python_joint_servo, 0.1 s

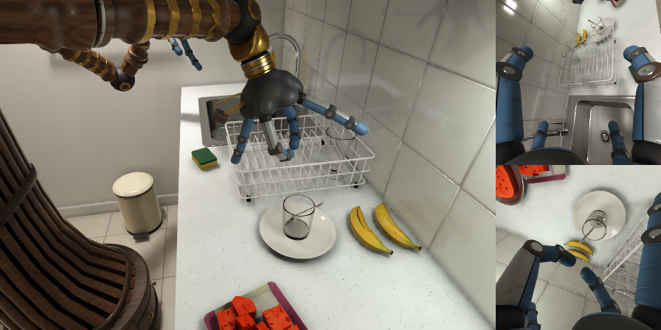R joints 54 101 -97 98 75 -76 -11, 811 -387 260, 36 -22 -91, 52 86 0, 19, tips 0 -19 163, 144 0 160, 0 19 163, -146 0 157. L joints 55 42 -44 130 71 -89 78, 662 188 377, 57 -65 -50, -79 -61 -9, 195, tips 0 110 179, 110 0 179, 0 -110 179, -110 0 179. Torso joints 426. Camera 626 -898 593, 14 82 -56, 98 -18 -1
right.servo_j([0.937, 1.758, -1.694, 1.704, 1.305, -1.319, -0.197])
right.gripper.move(0.019)
right.move_thumb(0.000, -0.019, 0.163)
right.move_index(0.144, 0.000, 0.160)
right.move_middle(0.000, 0.019, 0.163)
right.move_ring(-0.146, 0.000, 0.157)
left.servo_j([0.956, 0.734, -0.761, 2.274, 1.241, -1.550, 1.359])
left.gripper.move(0.195)
left.move_thumb(0.000, 0.110, 0.179)
left.move_index(0.110, 0.000, 0.179)
left.move_middle(0.000, -0.110, 0.179)
left.move_ring(-0.110, 0.000, 0.179)
torso.move(0.426)

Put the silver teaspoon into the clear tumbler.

finish()
